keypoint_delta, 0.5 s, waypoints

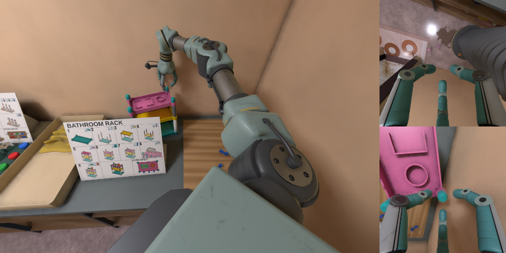R -135 382 706, -14 98 13, 22 -10 97, 49, tips 0 -33 146, 28 16 146, -28 17 147. L -419 314 -149, 0 100 0, 65 0 76, 34, tips 0 25 146, 21 -12 147, -21 -13 147. Base. Head -49 46. Camera 675, 0 72 70, 100 0 0

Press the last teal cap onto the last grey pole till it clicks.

R500499500502500509497502490t500504500i496498500m504497500 L500500500500500500500500500t500500500i500500500m500500500 B500500500 E500500
